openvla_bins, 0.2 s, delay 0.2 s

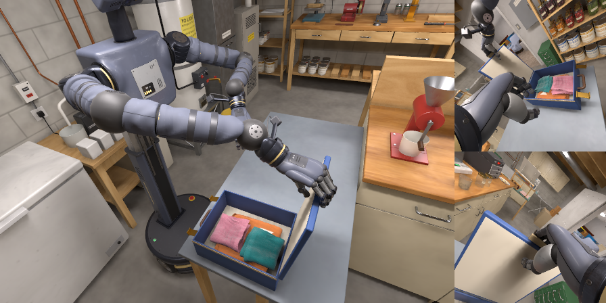R 219 105 583, 36 80 48, 82 -2 -58, 26, tips 15 25 124, 21 67 125, 4 67 125, -13 67 122, -28 74 109. L 46 -29 904, 11 91 40, -9 -40 91, 35, tips 15 -21 125, 21 -72 125, 4 -72 125, -13 -72 122, -28 -74 109. Base. Camera 854, -9 -76 -64

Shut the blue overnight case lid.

118 125 132 126 131 124 38 128 130 128 128 125 128 128 127 128 128 128 128 128 128 128 128 128 128 128 128 128 95 128 128 128 128 128 128 128 128 128 128 128 128 128 128 128 128 128 128
